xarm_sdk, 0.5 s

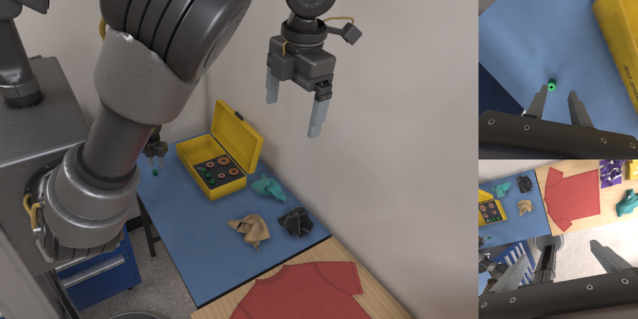R 446 -281 741, 0 0 -100, 0 -100 0, 110. L 397 471 64, 2 1 -100, 69 -73 1, 37. Base. Camera 88 -672 1072, 41 64 -65, 85 -52 3
right.set_servo_cartesian([446.3, -281.0, 740.6, -179.9, 0.0, 0.0])
right.set_gripper_position(850)
left.set_servo_cartesian([397.2, 471.0, 64.1, 179.6, -1.4, 43.5])
left.set_gripper_position(285)
base.move(0.0, 0.0, 0.0)

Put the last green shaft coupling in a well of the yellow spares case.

right.set_servo_cartesian([446.4, -281.0, 740.5, -180.0, 0.0, 0.0])
left.set_servo_cartesian([388.0, 478.7, 21.5, 180.0, -0.2, 44.4])
base.move(0.1, 0.0, 0.0)
